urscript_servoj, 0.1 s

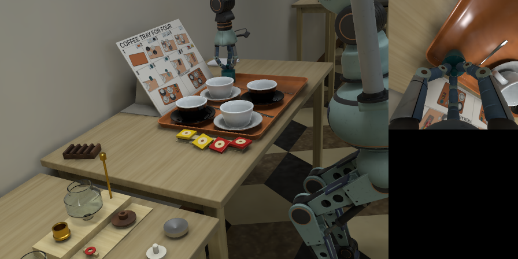R joints 13 29 95 2 46 -115, 485 -124 837, -1 -1 -100, -17 99 -1, 13, tips 0 -12 146, 13 8 146, -14 8 146. Torso joints 190. Base. Camera -246 1337 1305, 49 -77 -41, -86 -49 -11
servoj([0.2351, 0.4992, 1.6638, 0.0413, 0.8057, -2.0039])
rq_move(232)
set_thumb([0.000, -0.012, 0.146])
set_index([0.013, 0.008, 0.146])
set_middle([-0.014, 0.008, 0.146])
set_torso([0.190])
set_base([0.000, 0.000, 0.0000])

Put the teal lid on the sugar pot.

servoj([0.2350, 0.4994, 1.6640, 0.0409, 0.8049, -2.0036])
rq_move(233)
set_thumb([0.000, -0.013, 0.146])
set_index([0.014, 0.008, 0.147])
set_middle([-0.015, 0.009, 0.146])
set_base([0.000, 0.000, -0.0001])
